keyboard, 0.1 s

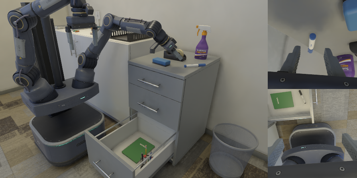R -225 157 791, 0 100 0, -70 0 -72, 110. L 259 270 999, 69 71 12, -17 0 98, 44. Camera 1041, 0 43 90, 100 1 0

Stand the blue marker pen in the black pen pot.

L> d11 f11 w2
